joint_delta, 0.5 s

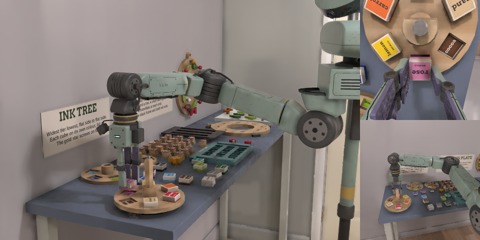R joints 23 106 -87 86 -75 94 79, 749 200 68, 0 0 -100, 27 96 0, 33. Torso joints 560. Camera 445 1316 450, 14 -97 -19, -99 -14 0

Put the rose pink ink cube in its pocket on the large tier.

R500487488505491488501484
